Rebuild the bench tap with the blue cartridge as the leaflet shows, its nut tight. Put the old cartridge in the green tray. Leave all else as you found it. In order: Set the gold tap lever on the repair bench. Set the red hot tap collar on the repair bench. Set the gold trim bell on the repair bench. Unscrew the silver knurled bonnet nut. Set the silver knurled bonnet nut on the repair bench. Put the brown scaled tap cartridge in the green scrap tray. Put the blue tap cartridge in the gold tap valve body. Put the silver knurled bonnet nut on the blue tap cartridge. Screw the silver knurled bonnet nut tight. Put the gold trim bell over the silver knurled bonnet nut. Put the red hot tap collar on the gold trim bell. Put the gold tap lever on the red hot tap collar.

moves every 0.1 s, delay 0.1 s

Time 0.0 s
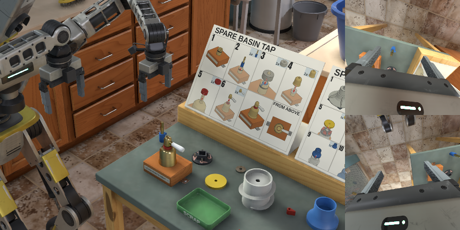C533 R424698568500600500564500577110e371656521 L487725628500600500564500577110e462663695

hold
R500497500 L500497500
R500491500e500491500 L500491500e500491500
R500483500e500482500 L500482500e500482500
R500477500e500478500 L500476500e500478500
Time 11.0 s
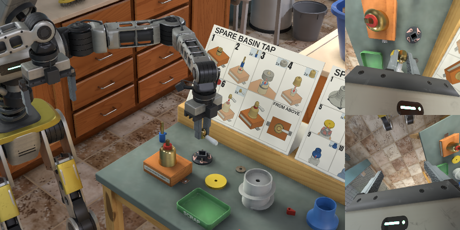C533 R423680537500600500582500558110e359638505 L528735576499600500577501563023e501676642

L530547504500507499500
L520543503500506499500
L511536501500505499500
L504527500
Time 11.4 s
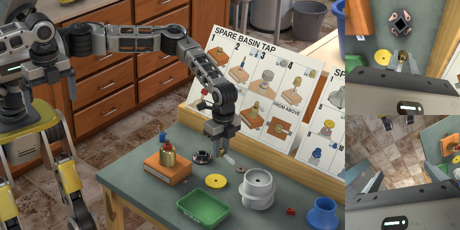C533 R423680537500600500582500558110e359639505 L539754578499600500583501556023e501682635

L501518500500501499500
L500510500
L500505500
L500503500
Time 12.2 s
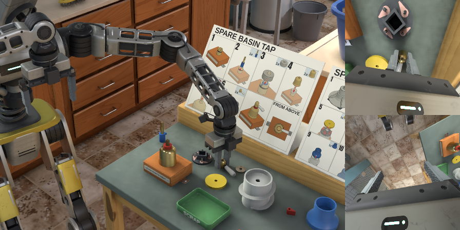C533 R423680537500600500582500558110e359639505 L540762578500600500584500554023e501684634

L500500500500500500500
hold
L500499500
L500492500
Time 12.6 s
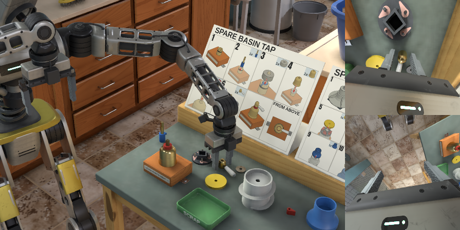C533 R423680537500600500582500558110e359639505 L540762578500600500584500554042e501684634

L499483500
L494470499
L487460498
L476457497e499484516
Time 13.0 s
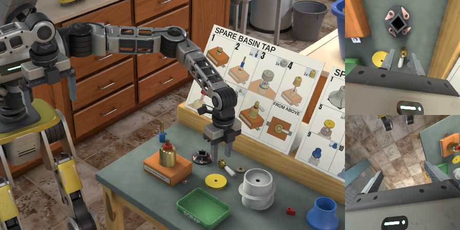C533 R423680537500600500582500558110e359639505 L538752577500600499584500554042e501681637

L466459495e499484516
L458464494
L454469494
L451475493
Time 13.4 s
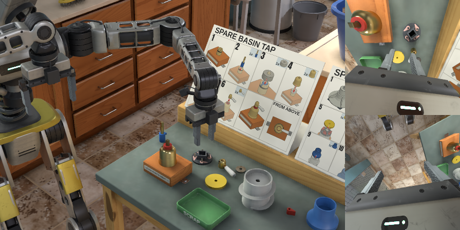C533 R423680537500600500582500558110e359638505 L522735575501600499584500554042e501675643

L449482493
L453495493
L461509494
L475518496
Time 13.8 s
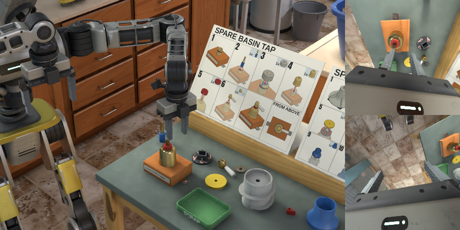C533 R423680537500600500582500558110e359638505 L500730572501600500584500554042e500674644

L488520498
L496517499
L499511500
L500506500
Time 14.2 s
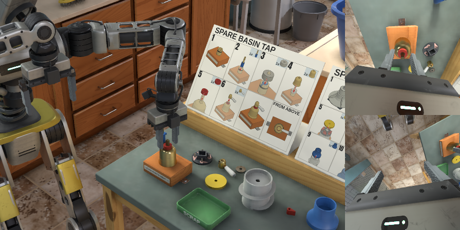C533 R423680537500600500582500558110e359638505 L497737571500600500584500554042e501676643

L500503500
hold
hold
hold
L500500500500500500460
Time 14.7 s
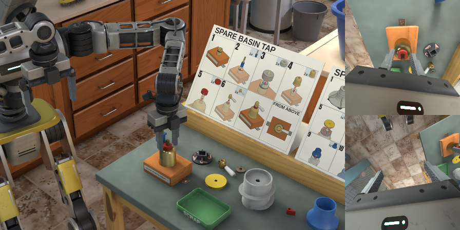C533 R423680537500600500582500558110e359638505 L497738571500600500584500554042e501676643

L500500500500500500460
L500500500500500500461
hold
L500495500500501500500
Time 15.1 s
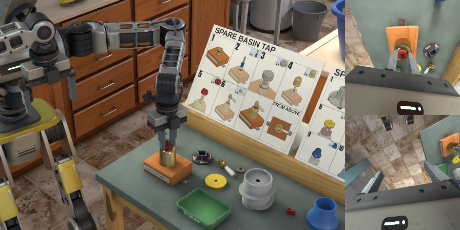C533 R423680537500600500582500558110e359638505 L497738571500600500584500554025e501676643

Re500500500 L500486500500503500500e500493500
L500478501500504500500
L499473503500505500500
L495482512500506500500
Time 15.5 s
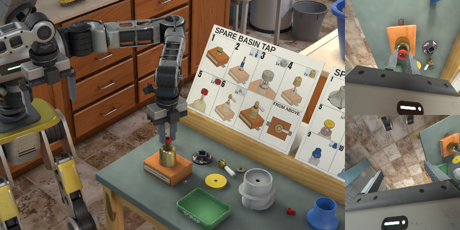C533 R423680537500600500582500558110e359638505 L497729572500600499587500549025e500674644

L489501526501507500500
L485521535501507500500
L484536538500507500500
L485545534500506501500
